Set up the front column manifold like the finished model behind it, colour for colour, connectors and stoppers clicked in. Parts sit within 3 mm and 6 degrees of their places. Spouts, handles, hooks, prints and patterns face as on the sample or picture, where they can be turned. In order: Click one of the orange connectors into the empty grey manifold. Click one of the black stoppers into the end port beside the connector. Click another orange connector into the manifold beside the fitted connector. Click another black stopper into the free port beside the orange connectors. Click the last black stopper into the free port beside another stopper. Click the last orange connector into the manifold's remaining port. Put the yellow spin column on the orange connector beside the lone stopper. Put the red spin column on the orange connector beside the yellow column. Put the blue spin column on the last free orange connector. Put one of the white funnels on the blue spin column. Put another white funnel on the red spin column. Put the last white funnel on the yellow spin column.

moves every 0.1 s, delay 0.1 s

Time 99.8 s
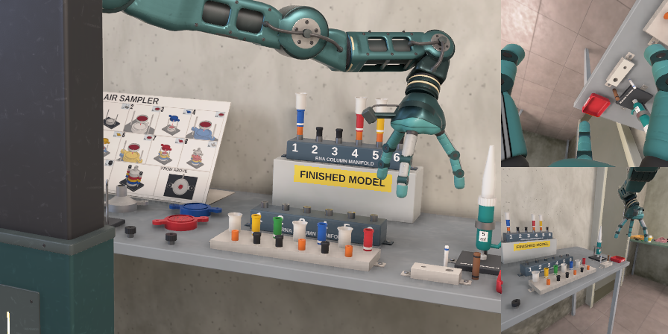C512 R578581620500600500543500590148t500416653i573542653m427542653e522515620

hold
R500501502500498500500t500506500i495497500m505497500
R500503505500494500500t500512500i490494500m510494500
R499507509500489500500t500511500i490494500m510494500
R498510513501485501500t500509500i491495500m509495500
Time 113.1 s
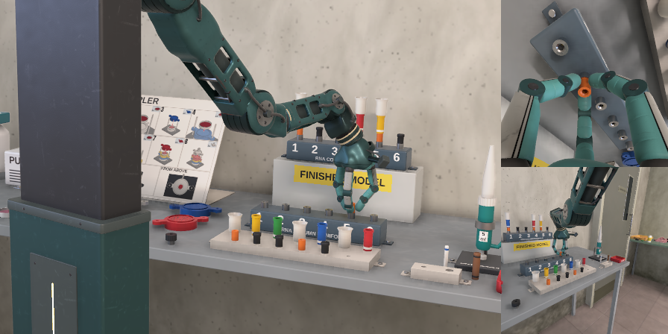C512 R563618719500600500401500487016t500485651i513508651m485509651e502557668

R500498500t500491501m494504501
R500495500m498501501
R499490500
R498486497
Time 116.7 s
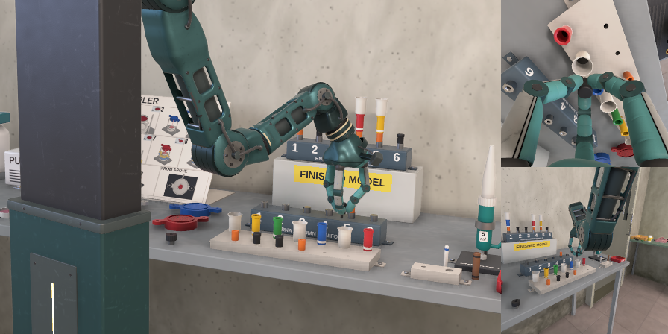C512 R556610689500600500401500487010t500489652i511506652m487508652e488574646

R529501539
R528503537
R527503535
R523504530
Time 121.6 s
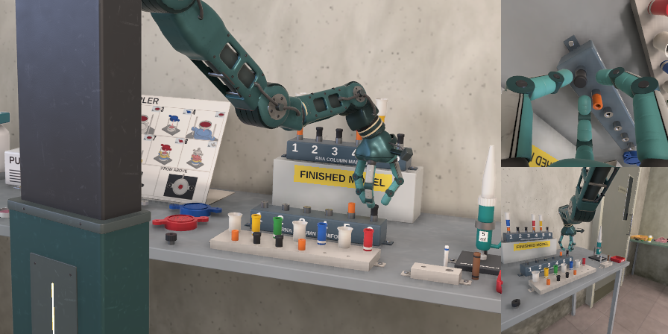C512 R572611711500600500401500487035t500474652i522513652m477513652e504559663

R459498467t500510496i487493494m513492494
R458504465t500502501i499499501m502499501
R458508466t500506498i492495497m508495497
R459511466t500497502i505503503m496502503
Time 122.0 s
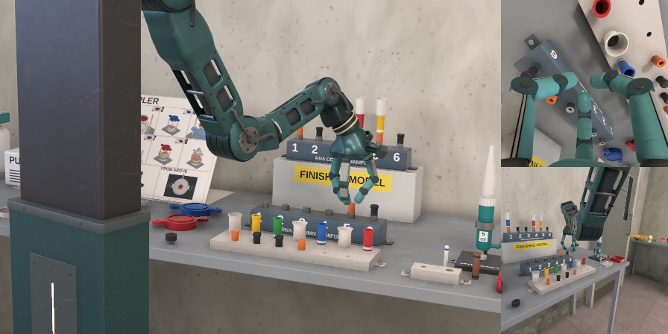C512 R557609699501600501401501487019t500481650i514508649m485509650e493570653

R460514467
R462519468
R466524472
R476528480
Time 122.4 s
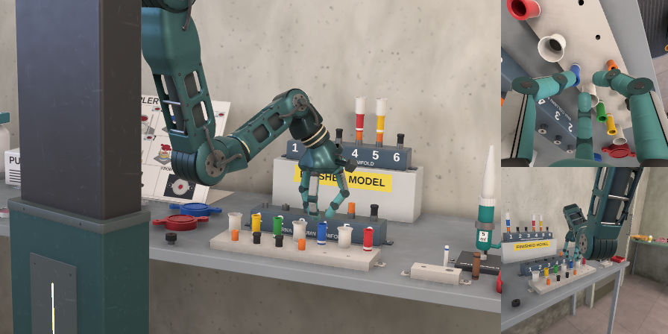C512 R537617684500600500401500487026t500478652i519511652m482510652e473580635

R487529489
R495523496
R499515500
hold
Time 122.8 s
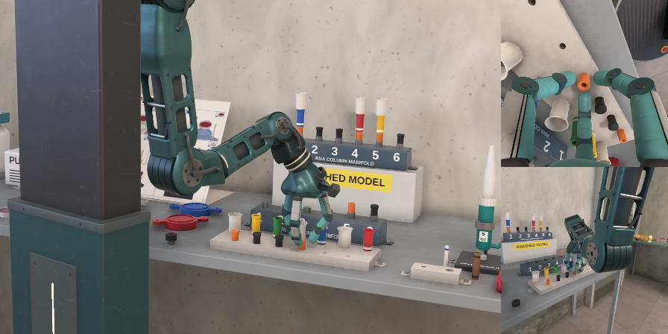C512 R532627679500600500401500487027t500478652i519511652m482511653e469581631

R500502500
hold
hold
Rt500502500i498499500m503499500
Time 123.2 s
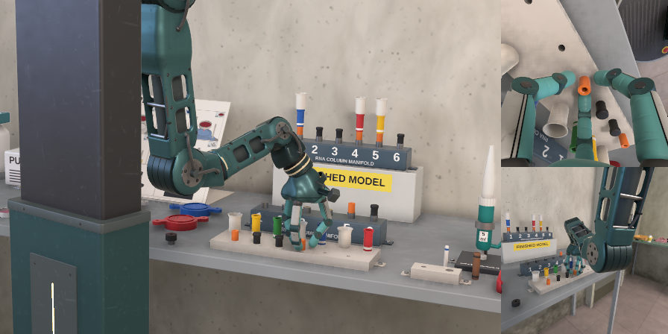C512 R532628679500600500401500487027t500478652i519511652m482511653e469581631

Rt500508500i493496500m504497500
Rt500510500i491495500m505497500
Rt500505500i496498500m505497500
R500500500t500503500i496498500m505497500
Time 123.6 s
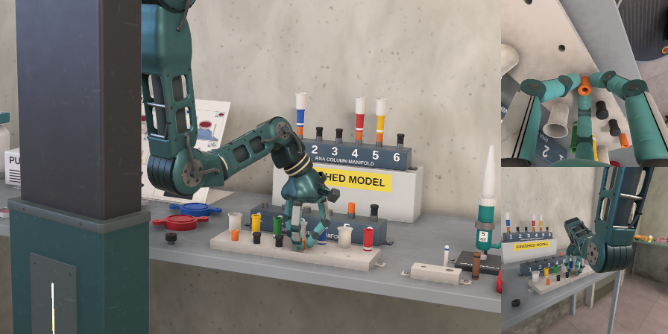C512 R532628679500600500401500487014t500486653i513507653m486508653e469581631

R500499500t500506497i492496495m508495495
R500492500t500512493i484491490m515491490
R501482502t500511494i486492491m513492491
R504470512
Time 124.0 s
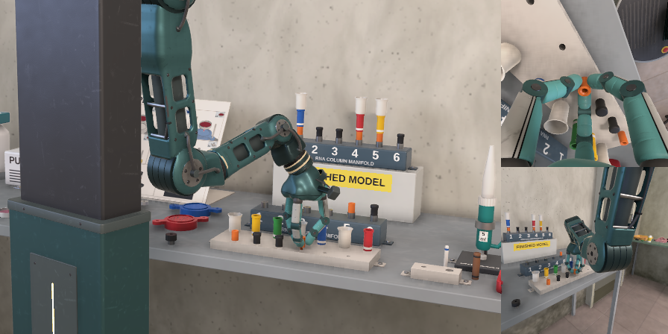C512 R532625680500600500401500487010t500488651i511506651m487507652e469580632

R509463523500499500500t500510495i486492492m515491491
R514469535t500511494i486492491m516491490
R517480544i485491491m517490490
R519489549
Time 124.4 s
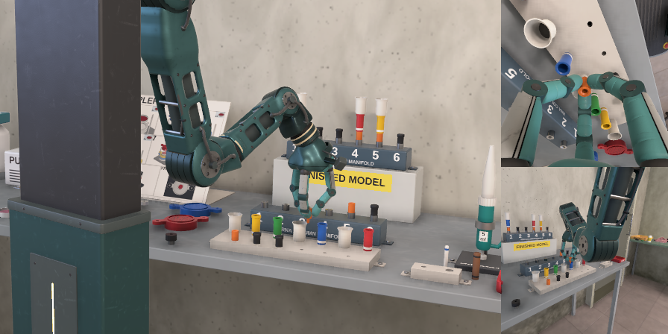C512 R537613691500600500401500486010t500488651i511506651m487507652e476578640

R520493550t500512494i484491490m517490489
R519497549t500513493i483490489m519489488
R518499547t500515492i481489488m521488486
R516502541t500515491i480489486m522487485
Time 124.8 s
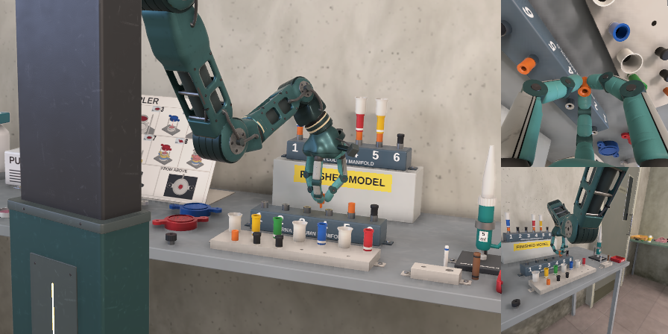C512 R546610712500600499401500486010t500488651i511506651m487507652e488570657

R513504533i480489487
R508506520
R504507509t500515492
R501505503
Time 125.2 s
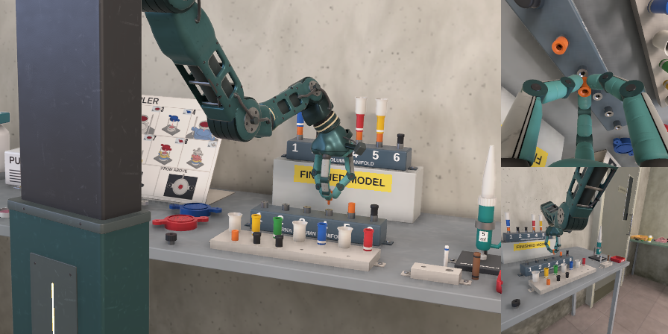C512 R551613724500600500401500486009t500489651i510506651m487507652e495561669

hold
hold
hold
R500503500t500518490i477487484m525485482
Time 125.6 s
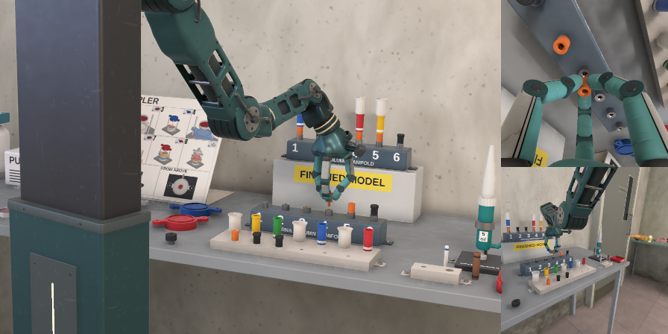C512 R551613725500600500401500486009t500488651i510506651m487507652e495561669

R500506499t500520488i475486481m528484479
R500507499i474485481m528483478
R500507499
R500509499m529483478
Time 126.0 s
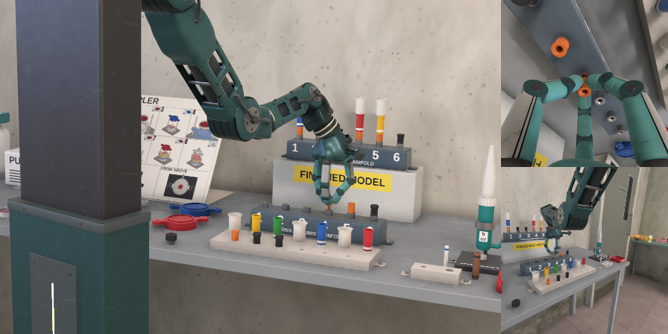C512 R551616725500600500401500486009t500489651i510506651m487507652e494561669

R499511498
R498513497
R498515497
R498515497
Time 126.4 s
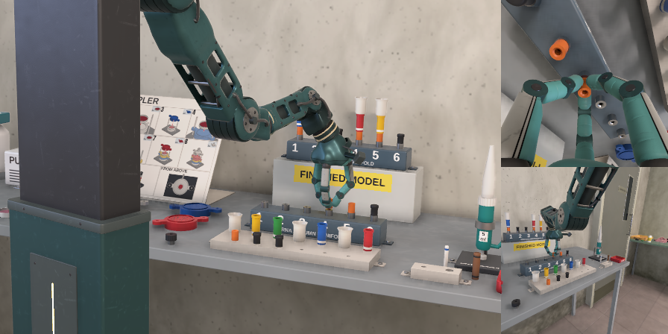C512 R551618724501600501401501486008t500489651i510506651m487507652e494561668

R498512498
Rt500520487i474485480m528484479
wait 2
R498509498t500511494i486492491m515491491
R499506499t500500501i500500501m500500501
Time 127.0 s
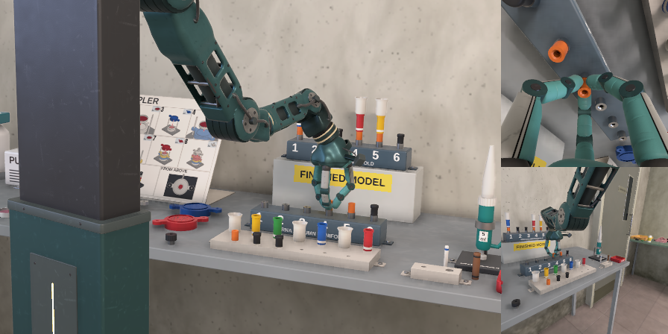C512 R551618724501600502401501486008t500489650i510506651m488507651e494561668

R499503500t500499500i501500500
R500501500t500499500i501501500m499500500
R500501500t500498499i501501499m499501499
Rt500498499i501501499m498501499
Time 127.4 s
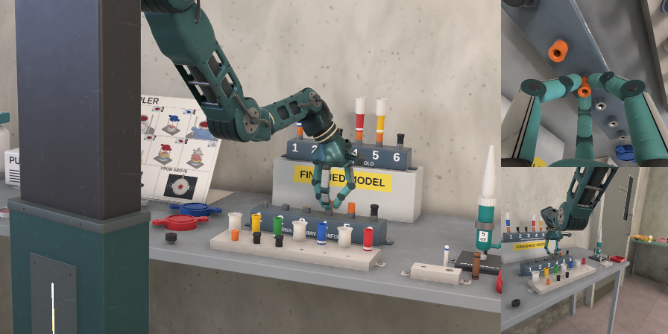C512 R551618724500600501401500486013t500487651i512507652m486508652e494561668

Rt500490500i509505500m492505500
Rt500489501i510506501m490506501
R500498501t500492502m494504501
R500495500
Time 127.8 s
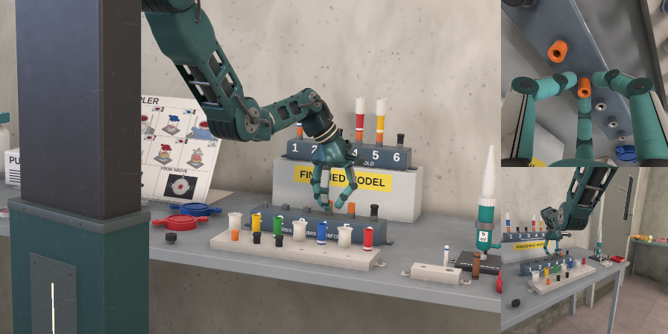C512 R551618724500600500401500486032t500476651i520512651m478513652e494561669

R499490500t500499501i501501501
R497487497m501500500
R490486487
R482489475t500503500i498499500m502499500
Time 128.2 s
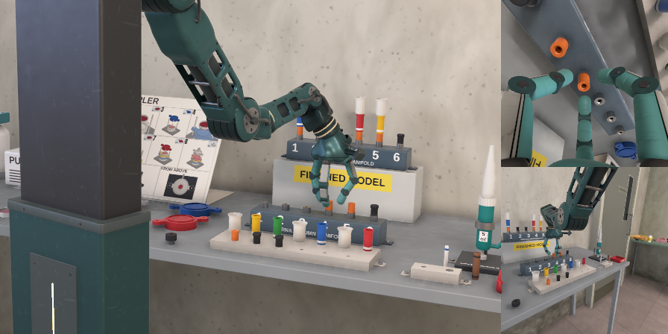C512 R551614724500600500401500486036t500475653i523513652m477513652e494561668

R475495466t500503499i497498499m502499499
R472501461t500510496i487493494m512493495
R470504459t500501500i498499500m503498500
R470505460t500505498i493496497m506496497
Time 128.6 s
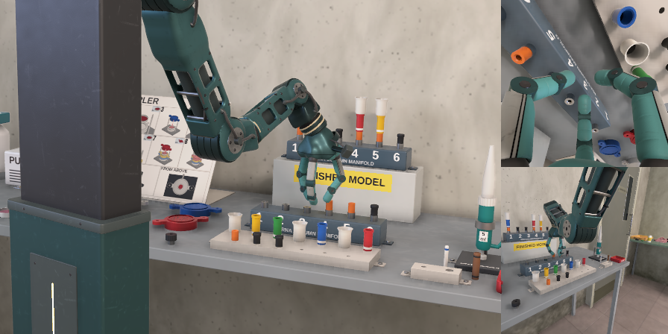C512 R539612709500600501401501486020t500481650i515509650m484509650e482574652

R471507460t500497502i504502503m497502503
R471509461
R473515464
R478522469
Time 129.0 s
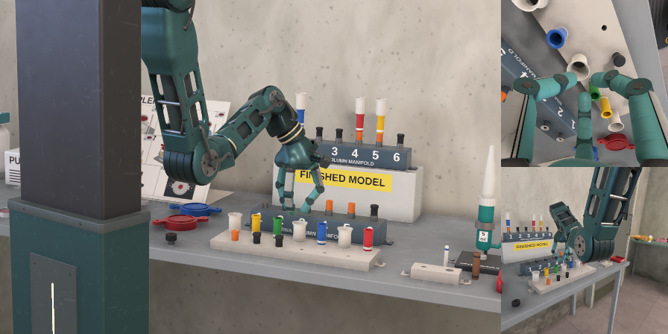C512 R526615692500600501401500486025t500479652i517510652m482510652e470580636

R486527480
R494528491
R498522498
R500513500
